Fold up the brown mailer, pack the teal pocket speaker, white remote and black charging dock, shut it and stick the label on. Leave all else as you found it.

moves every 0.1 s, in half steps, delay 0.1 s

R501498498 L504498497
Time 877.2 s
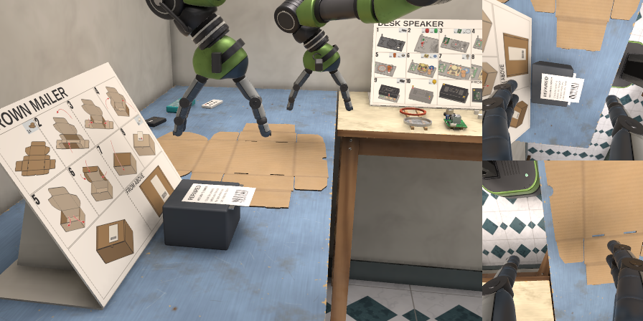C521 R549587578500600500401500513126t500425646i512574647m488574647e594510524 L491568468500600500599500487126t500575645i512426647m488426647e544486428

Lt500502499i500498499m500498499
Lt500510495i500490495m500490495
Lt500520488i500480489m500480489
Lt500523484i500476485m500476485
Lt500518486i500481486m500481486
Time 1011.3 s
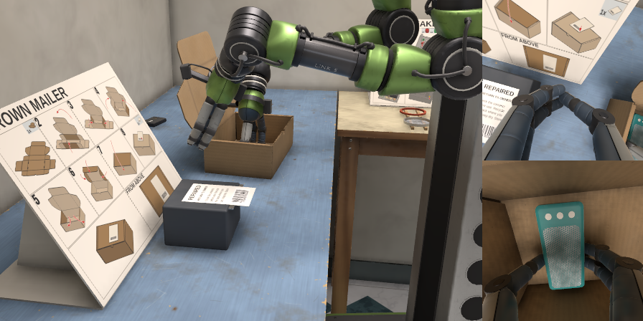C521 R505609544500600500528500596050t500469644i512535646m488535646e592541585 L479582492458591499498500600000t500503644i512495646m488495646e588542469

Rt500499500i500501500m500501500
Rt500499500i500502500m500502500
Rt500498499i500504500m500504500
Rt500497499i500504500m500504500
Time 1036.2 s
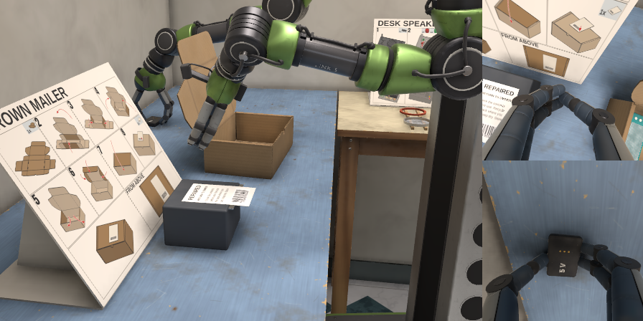C521 R434610628500600500599500486043t500471644i512533646m488529646e528528598 L479582492458591499498500600000t500503644i512495646m488495646e588542469

R503454499
R503414499
R503384499
R503366499500496500500
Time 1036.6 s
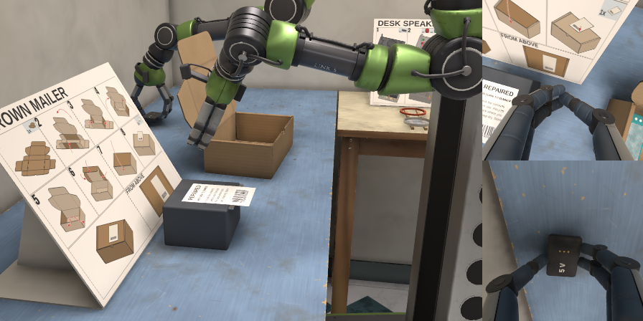C521 R433600628500600500599500486043t500471644i512533646m488528646e531530596 L478582493458591499498500600000t500503644i512495646m488495646e588542469

R503360499500490500500
R503358499500480500500
R508360498500472500500
R526366494498464499500
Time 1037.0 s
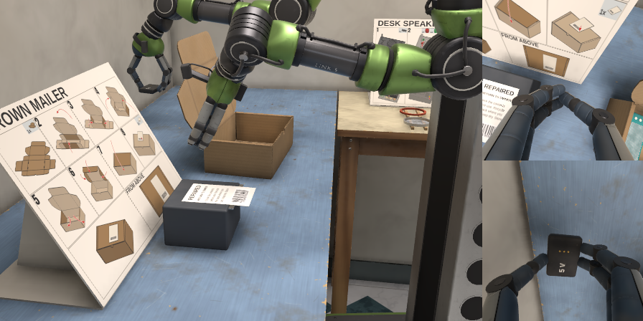C521 R434580628499600500600501492043t500471644i512533646m488528646e532530597 L479582492458591499498500600000t500503644i512495646m488495646e588542469

R550378491498462499500
R584408486499460497500
R611438480501462498500
R629468476501462498500
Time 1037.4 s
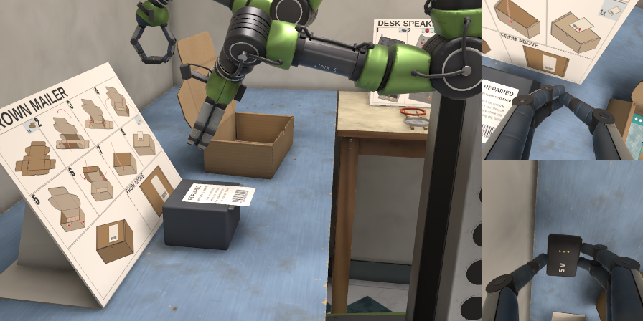C521 R445561626499600501599500516043t500471644i512533646m488528646e538533596 L479582493458591499498500600000t500503644i512495646m488495646e588542469

R638484476498462499500
R640494475498460499500
R640498475498460499500
R640500475499460497500
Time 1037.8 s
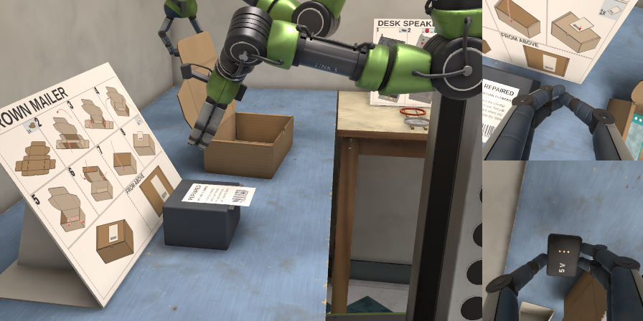C521 R464559623499600500594501534043t500471644i512533646m488528646e553539592 L479582492458591499498500600000t500503644i512495646m488495646e588542469

R640500475499462497500
R640500475499462497500
R640500475499462497500
R640500468498462499500
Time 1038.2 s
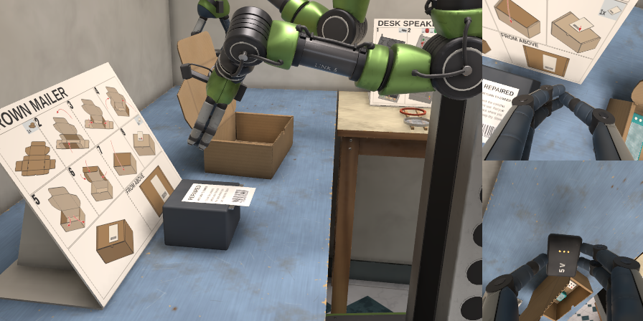C521 R489559618499600500583500556043t500471644i512533646m488528646e568542585 L479582492458591499498500600000t500503644i512495646m488495646e588542469

R634500458498462499500
R614502431498460499500
R588502407501460498500
R553500383501460498500
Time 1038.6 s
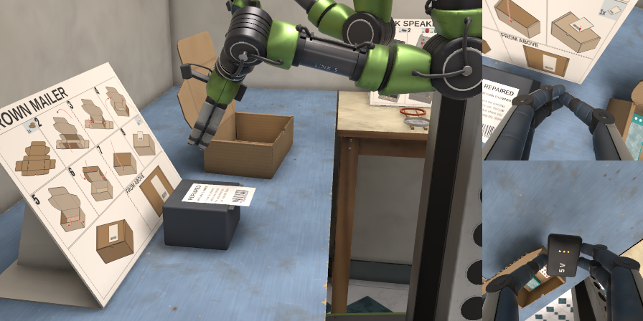C521 R508559609499600500569501572043t500471644i512533646m488528646e582542575 L479582492458591499498500600000t500503644i512495646m488495646e588542469

R522500369499462497500
R503500363498462499500
R492500362498462499500
R488500360497462501500
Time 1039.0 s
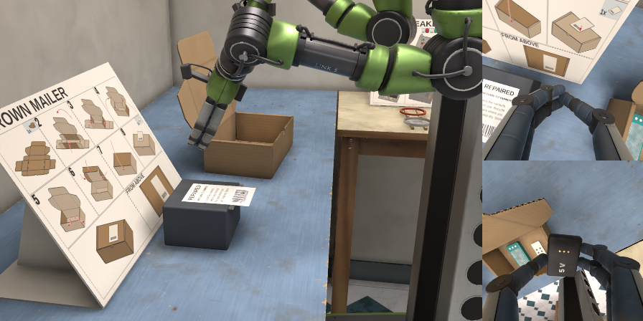C521 R510559590500600501554499584043t500471644i512533646m488528646e591541574 L479582492458591499498500600000t500503644i512495646m488495646e588542469

R488500360497462501500
R488500360497462501500
R487502359497462501500
R487510362498462499500
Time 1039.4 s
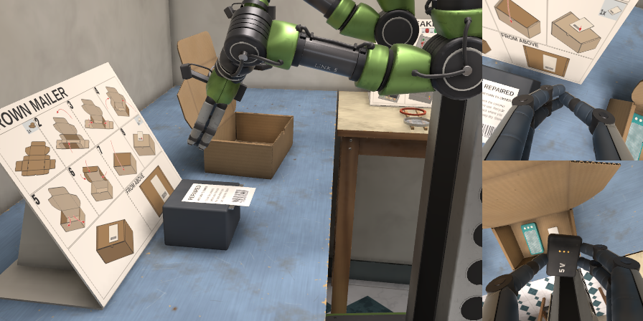C521 R508559568500600501535499594043t500471644i512533646m488528646e591541580 L479582492458591499498500600000t500503644i512495646m488495646e588542469

R488526369498464499500
R491560398496472500500
R495590429496480500500
R499598463
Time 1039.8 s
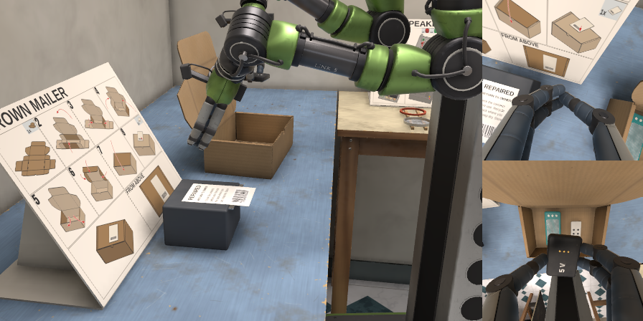C521 R505565548500600501517499599043t500471644i512533646m488528646e586542582 L478582492458591499498500600000t500503644i512495646m488495646e588542469

R501586485
R502556496
R500528500499500502500
R500510500
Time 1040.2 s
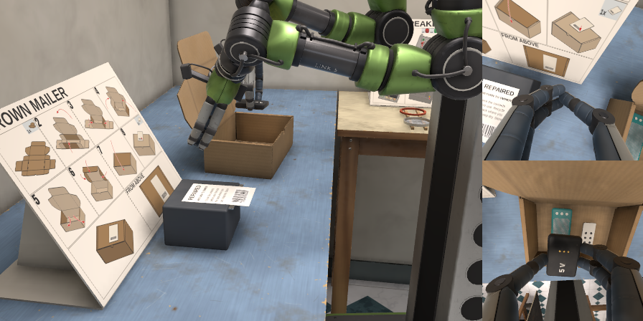C521 R505578545500600500514500599043t500471644i512533646m488528646e589542583 L479582492458591499498500600000t500503644i512495646m488495646e588542469

hold
hold
hold
R503516499
